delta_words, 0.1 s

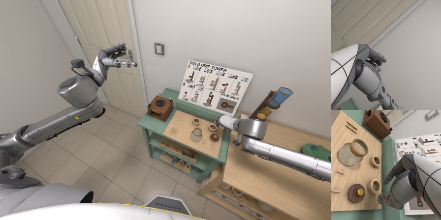R 341 616 398, 23 95 24, -61 -5 79, 15, tips 15 29 133, 17 73 135, 7 47 80, -11 43 71. L -150 206 480, 86 -1 50, 50 14 -86, 104, tips 9 10 133, 25 -112 135, 7 -113 135, -11 -113 131. Base. Camera 749, 0 75 66, 100 0 0

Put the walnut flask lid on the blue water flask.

R left 8 down 37 near 3 tipnear 1 ccw 5 open 1t500500500i500501500m499500500r500500500 L right 0 tipaway 0 B500500500
